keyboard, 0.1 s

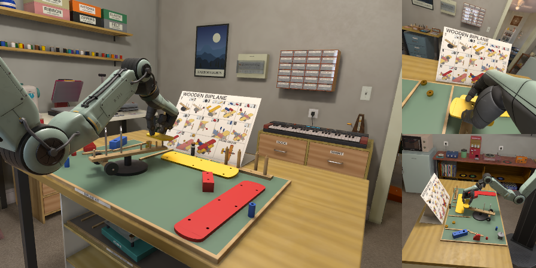R -149 200 918, -21 94 27, 81 1 59, 12, tips 16 35 149, 23 78 151, 8 55 76, -13 52 67. Base. Camera 332, 1 22 98, 100 -5 0

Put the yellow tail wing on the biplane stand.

> f1 x12 thumb -1 -8 4 index -2 7 4
